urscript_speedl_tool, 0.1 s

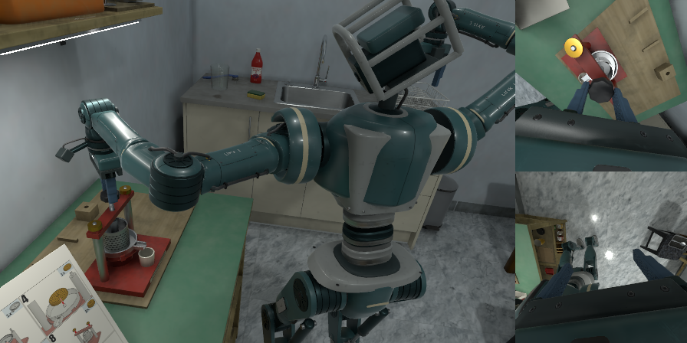R 543 242 1100, 0 100 0, 97 0 25, 110. L -328 491 717, 0 100 0, -58 0 82, 43. Base. Camera 1533, 4 49 87, 100 -8 0

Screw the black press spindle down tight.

speedl(in_tool([0.000, 0.000, 0.000, 0.00, 0.00, 0.00]), a=5) # right
rq_move(0) # right
speedl(in_tool([0.000, 0.000, 0.000, 0.01, 0.00, 1.50]), a=5) # left
rq_move(180) # left
set_base([0.000, 0.000, 0.00])
